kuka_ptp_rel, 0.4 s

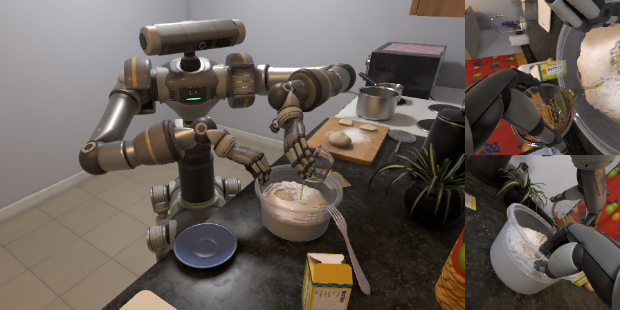R joints 89 21 -71 112 -140 53 -143, 593 148 99, 24 35 -91, 52 74 42, 1, tips 13 38 103, 17 52 105, 4 51 105, -11 54 102, -23 56 92. L joints 125 60 -97 122 41 -69 12, 676 247 178, 51 58 -63, -75 67 0, 81, tips 13 11 103, 18 -89 104, 4 -87 106, -10 -84 102, -23 -83 88. Torso joints 186. Camera 1284 -50 551, -87 15 -47, 18 98 -1

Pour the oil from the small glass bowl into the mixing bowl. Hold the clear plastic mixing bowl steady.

R: PTP_REL {A1 0.07, A2 0.00, A3 0.03, A4 0.01, A5 0.03, A6 0.03, A7 0.00}
R: GRIP(0.0)
L: PTP_REL {A1 -1.07, A2 -1.24, A3 -1.77, A4 3.53, A5 -10.46, A6 -4.39, A7 1.67}
L: GRIP(71.1)
